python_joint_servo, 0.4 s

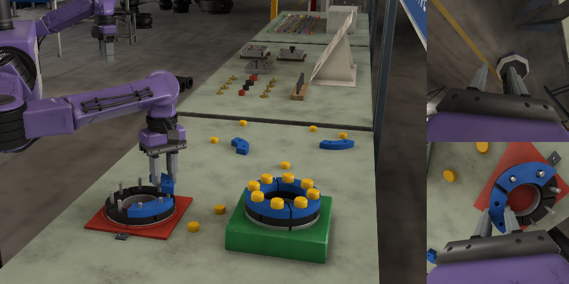R joints 116 94 64 120 52 111 65, 392 -415 74, 0 -1 -100, -96 -26 0, 29. L joints 146 101 57 124 33 151 -20, 349 421 182, 0 0 -100, 26 -97 0, 44. Torso joints 723. Base. Camera 198 -1514 595, 25 90 -36, 96 -27 0
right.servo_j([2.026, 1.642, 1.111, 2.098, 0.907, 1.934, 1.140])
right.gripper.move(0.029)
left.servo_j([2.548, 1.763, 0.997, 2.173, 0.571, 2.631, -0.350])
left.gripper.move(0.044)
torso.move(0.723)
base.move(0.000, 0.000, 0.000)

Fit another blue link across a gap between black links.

right.servo_j([2.011, 1.648, 1.084, 2.097, 0.921, 1.873, 1.166])
right.gripper.move(0.020)
left.servo_j([2.548, 1.762, 0.997, 2.172, 0.572, 2.631, -0.350])
